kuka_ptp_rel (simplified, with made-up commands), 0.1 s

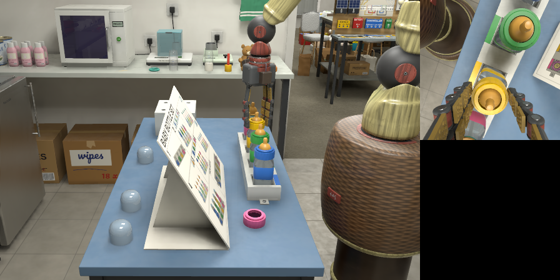R joints 33 -7 36 115 0 36 -129, 365 -215 142, 0 0 -100, 100 10 0, 54. Torso joints 249. Base. Camera 924 867 578, -32 -86 -39, -94 35 1

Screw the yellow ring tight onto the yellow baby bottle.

PTP_REL {A1 -0.02, A2 0.04, A3 0.03, A4 0.01, A5 -0.06, A6 -0.10, A7 8.71}
GRIP(41.5)
